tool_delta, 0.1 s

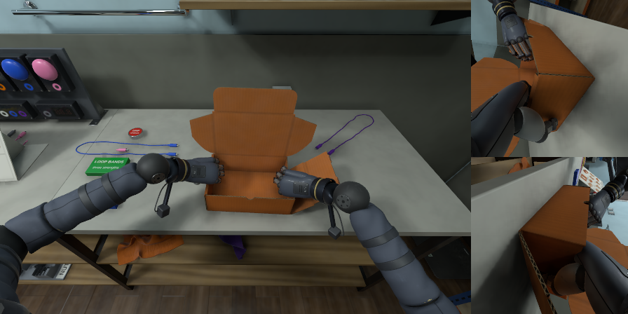R 161 528 416, 1 59 81, -100 2 0, 0, tips 16 40 124, 21 52 126, 5 52 124, -12 50 122, -28 49 109. L -79 526 428, 5 79 61, -100 3 4, 4, tips 16 -39 122, 21 -58 124, 3 -58 126, -13 -60 121, -28 -60 109. Base. Head 10 45. Camera 563, 0 71 71, 100 0 0

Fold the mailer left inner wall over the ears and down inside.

R505500504499500500500t505539477i497471483m500494497r501496498l501499500 L504499509498498501496t502479491i499508497m501511496r500503499l501502499 B500500500
